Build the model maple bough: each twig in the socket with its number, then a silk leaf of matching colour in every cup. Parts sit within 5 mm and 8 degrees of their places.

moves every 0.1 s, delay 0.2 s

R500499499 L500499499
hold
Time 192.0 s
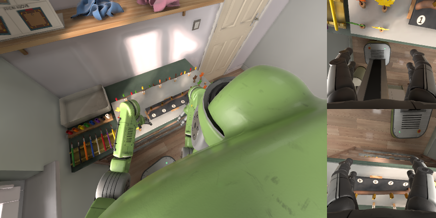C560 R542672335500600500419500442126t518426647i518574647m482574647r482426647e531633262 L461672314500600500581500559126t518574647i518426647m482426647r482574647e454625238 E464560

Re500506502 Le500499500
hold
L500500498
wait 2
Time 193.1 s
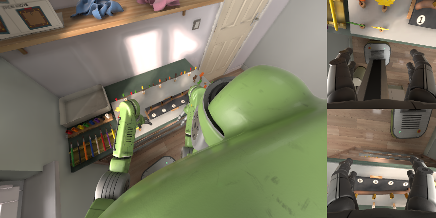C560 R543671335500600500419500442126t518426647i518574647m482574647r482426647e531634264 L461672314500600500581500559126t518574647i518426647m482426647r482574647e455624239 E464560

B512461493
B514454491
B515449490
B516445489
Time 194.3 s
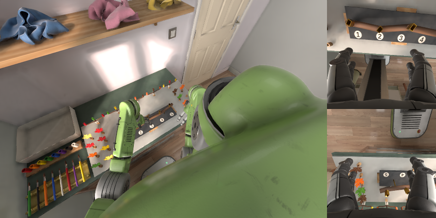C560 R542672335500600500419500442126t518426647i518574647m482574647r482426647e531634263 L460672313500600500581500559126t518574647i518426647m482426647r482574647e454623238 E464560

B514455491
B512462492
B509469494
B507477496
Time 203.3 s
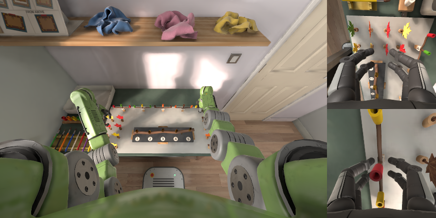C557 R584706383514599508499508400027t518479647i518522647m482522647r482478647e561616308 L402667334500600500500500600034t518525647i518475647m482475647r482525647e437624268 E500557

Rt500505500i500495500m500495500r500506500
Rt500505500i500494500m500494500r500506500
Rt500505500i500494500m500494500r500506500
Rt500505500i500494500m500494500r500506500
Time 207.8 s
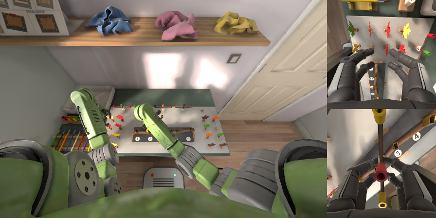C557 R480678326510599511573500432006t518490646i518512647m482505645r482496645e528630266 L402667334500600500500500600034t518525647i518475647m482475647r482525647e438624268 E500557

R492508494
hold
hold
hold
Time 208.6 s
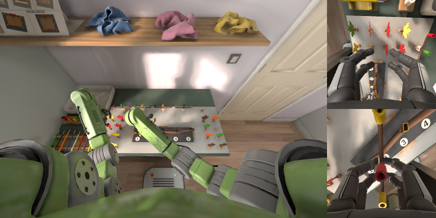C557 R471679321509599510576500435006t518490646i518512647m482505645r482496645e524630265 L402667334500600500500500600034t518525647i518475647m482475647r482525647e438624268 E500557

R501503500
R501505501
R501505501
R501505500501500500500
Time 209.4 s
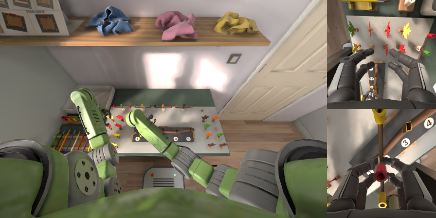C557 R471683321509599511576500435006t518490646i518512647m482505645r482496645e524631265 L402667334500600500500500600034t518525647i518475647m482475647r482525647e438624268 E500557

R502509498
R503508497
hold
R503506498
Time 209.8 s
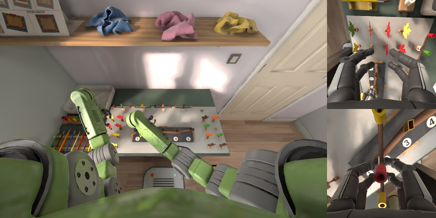C557 R470686322509599512576501435006t518490646i518512646m482505645r482496645e524632265 L402667334500600500500500600034t518525647i518475647m482475647r482525647e438624269 E500557

hold
hold
R502502498t500514493i500477489m500481489r500519489
R501500498500500500500t500499500i500499500m500499500r500501500
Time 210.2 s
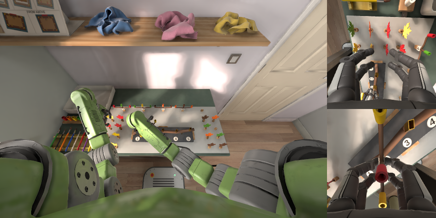C557 R471686322509599512576501435006t519490646i518512646m482505645r482496645e524632265 L402667334500600500500500600034t518525647i518475647m482475647r482525647e438624269 E500557

Ri500501500m500501500r500499500
R501500499t500499500i500501500m500501500r500499500
R501502499t500499499i500501499m500501499r500499499
R501503499t500498499i500502499m500502499r500498499
R501506498499500501500t500491500i500508499m500511500r500488500
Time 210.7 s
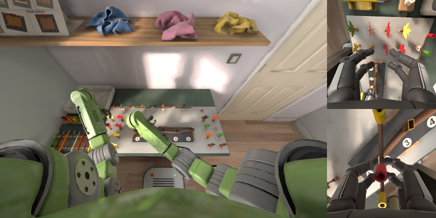C557 R470686321509599512576501435011t519488646i518514647m482507646r482493646e524632265 L402667334500600500500500600034t518525647i518475647m482475647r482525647e438624268 E500557

R501508498497500502500t500486501i500513500m500516501r500483501
R502510498496500503500t500490501i500509500
R502509499495500504500m500509501
R501507499496500503500i500501500r500496500
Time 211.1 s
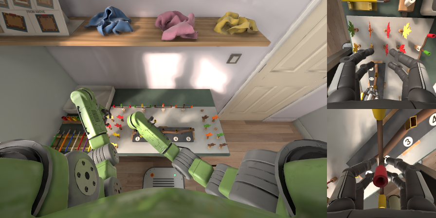C557 R470689321508599510576501435025t519479646i518520646m482516646r482485646e525633265 L402667334500600500500500600034t518525647i518475647m482475647r482525647e438624269 E500557

R501505499497500502500r500498500
R501506499m500501500
R502508500
R502509500m500501500
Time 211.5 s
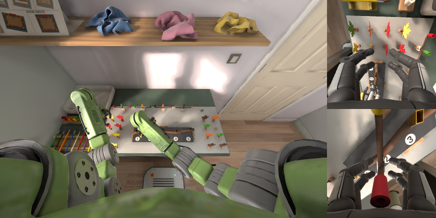C557 R470692320504600504576500435035t519475646i518525646m482524646r482476646e525633266 L402667334500600500500500600034t518525647i518475647m482475647r482525647e438624268 E500557

R503511500
R504513499
R504514498
R504514498
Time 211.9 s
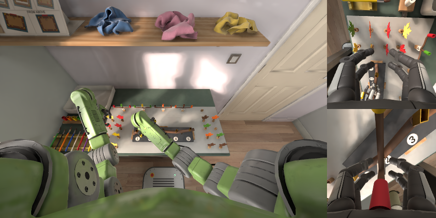C557 R470694322504600505576500435035t519475646i518525646m482525646r482475646e525634267 L402667334500600500500500600034t518525647i518475647m482475647r482525647e438624269 E500557

R505514497
R506518496
R507521495
hold
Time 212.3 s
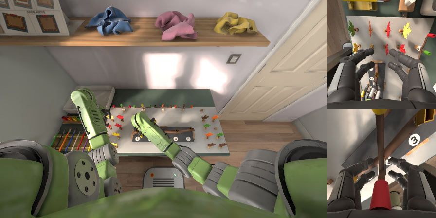C557 R470696322503600506576501435035t519475646i518525646m482525646r482475646e525634267 L402667335500600500500500600034t518525647i518475647m482475647r482525647e437624269 E500557

hold
hold
hold
R507516497498500500500
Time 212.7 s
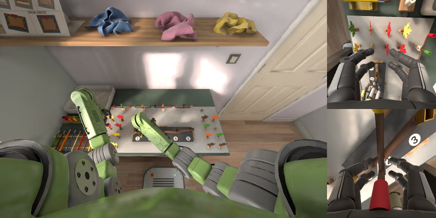C557 R470696323503600507576502435035t519475646i518525646m482525646r482475646e525635268 L402667335500600500500500600034t518525647i518475647m482475647r482525647e437624270 E500557

R506510498
R503505500499500500500
R501499500
R501491499
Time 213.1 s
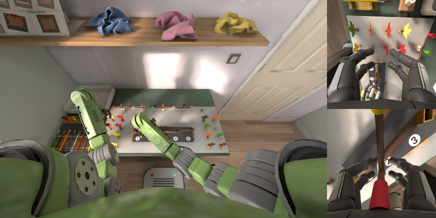C557 R470696322503600507576502435035t519475646i518525646m482525646r482475646e526635267 L402667335500600500500500600034t518525647i518475647m482475647r482525647e437624270 E500557

R501483499
R501470498
R501460498
R501451499501501500500
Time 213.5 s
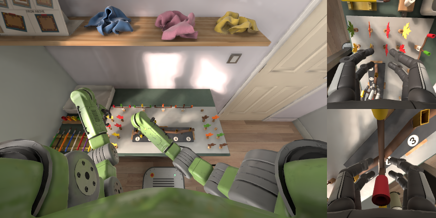C557 R471692321503600507576502435035t519475646i518525646m482525646r482475646e526634265 L402667334500600500500500600034t518525647i518475647m482475647r482525647e438624268 E500557

R502447502500502500500
R506454510500504500500
R512467520500506499500
R520480533500508499500
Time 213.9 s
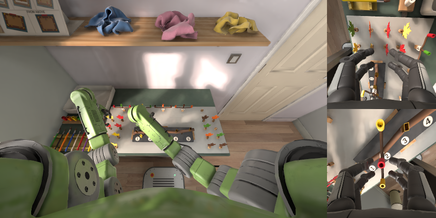C557 R471674322503600507575503434035t519475646i518525646m482525646r482475646e525629267 L402667334500600500500500600034t518525647i518475647m482475647r482525647e438624269 E500557

R527488542500510500500
R533494546500512500500
R536498545501513500500
R538501543502514500500
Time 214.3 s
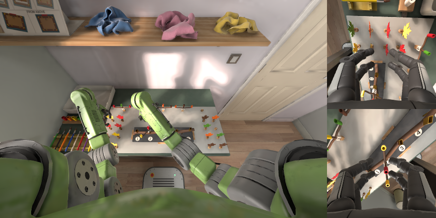C557 R478664335504600507568502427035t519475646i518525646m482525646r482475646e524623274 L402667334500600500500500600034t518525647i518475647m482475647r482525647e438624269 E500557

R539503541502515500500
R541505540501515500500
R542506538501515501500
R545506536502515501500
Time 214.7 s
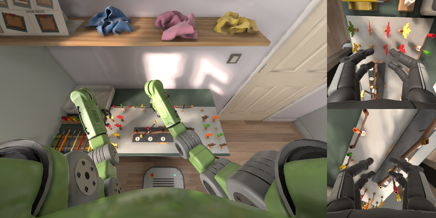C557 R493664353505600507552503415035t519475646i518525646m482525646r482475646e527621284 L402667334500600500500500600034t518525647i518475647m482475647r482525647e438624268 E500557

R546508533502515500500
R547510530502515500500
R548512528502514500500
R549515526502513500500
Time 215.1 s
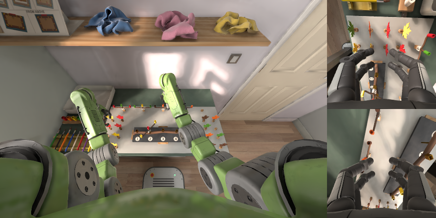C557 R511667368505600506532504405035t519475646i518525646m482525646r482475646e532620293 L402667334500600500500500600034t518525647i518475647m482475647r482525647e438624268 E500557

R547521522502513500500
R540530517502512500500
R531538512502510500500
R518546506501508500500
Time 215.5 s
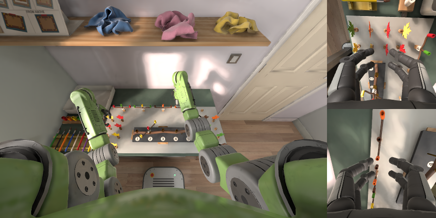C557 R530674380506600507513506401035t519475646i518525646m482525646r482475646e540619300 L402667334500600500500500600034t518525647i518475647m482475647r482525647e437624268 E500557

R508550502501506500500
R502546499
R500538498
R499527498
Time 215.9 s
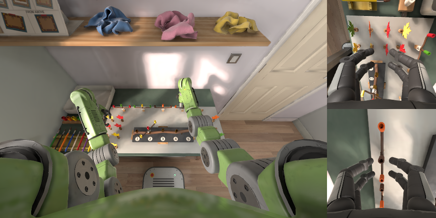C557 R539692384507600506501506400035t519475646i518525646m482525646r482475646e543620303 L402667334500600500500500600034t518525647i518475647m482475647r482525647e437624268 E500557

R499518498501500500500
R499509498
R500503498
hold
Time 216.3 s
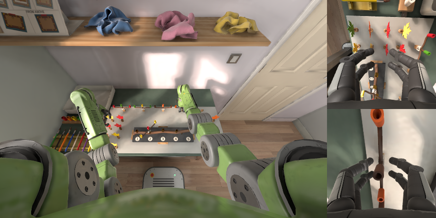C557 R539705383507600507500507400035t519475646i518525646m482525646r482475646e543619306 L402667334500600500500500600034t518525647i518475647m482475647r482525647e437624268 E500557

hold
Rt500505500i500496500m500495500r500504500
hold
Rr500504500
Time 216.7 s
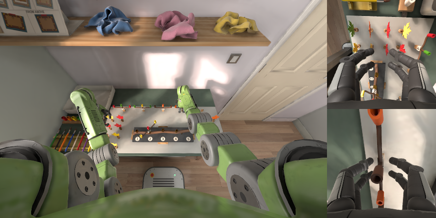C557 R539706383507599507500507400035t519475646i518525646m482525646r482475646e542619306 L402667334500600500500500600034t518525647i518475647m482475647r482525647e437624268 E500557

Rt500505500i500496500m500495500r500504500
Ri500496500m500495500r500504500
Rt500504500i500496500m500495500r500504500
Rt500505500i500496500m500495500r500504500
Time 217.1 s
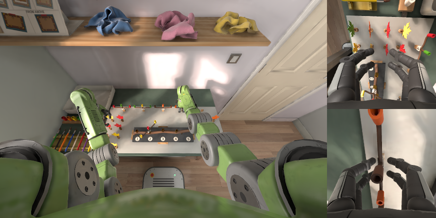C557 R539706383507599507500507400023t519481646i518521646m482519647r482480646e542619306 L402667334500600500500500600034t518525647i518475647m482475647r482525647e437624268 E500557

Ri500496500m500495500r500504500
Rt500504500i500496500m500495500r500504500
Rt500505500i500496500m500495500r500504500
Ri500496500m500495500r500504500
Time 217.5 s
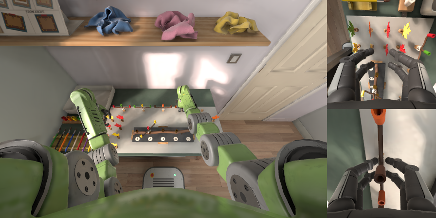C557 R539706383507599507500507400014t519486646i518516646m482513647r482485646e542619306 L402667334500600500500500600034t518525647i518475647m482475647r482525647e437624268 E500557

Rt500499500i500501500m500495500r500504500
Rm500495500r500504500
Rm500495500r500504500
Rr500504500
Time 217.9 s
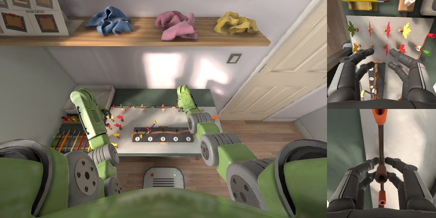C557 R539706384507599507500507400012t519487647i518515647m482508647r482489646e542619306 L402667334500600500500500600034t518525647i518475647m482475647r482525647e437624268 E500557

Rm500498500r500505500
Rt500501500i500499500m500498499r500501500
Rt500512495i500484494m500483491r500516492
Rt500503500i500498500m500498499r500504499
Rt500503499i500497499m500495498r500506498
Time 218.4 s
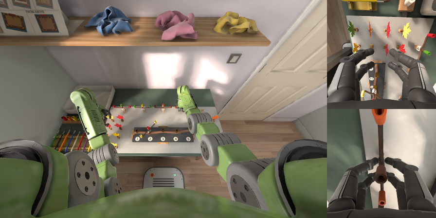C557 R539706383507599507500507400012t519487647i518515646m482505647r482492647e542619306 L402667334500600500500500600034t518525647i518475647m482475647r482525647e437624268 E500557

Rt500513494i500482492m500480489r500521490
Rt500524487i500467481m500466477r500534478
Rt500527483i500462475m500461470r500538471
Ri500464477m500462471
Rt500527484i500463476m500462471r500538472
Rt500526485
R501496499
R501492498
R501489498
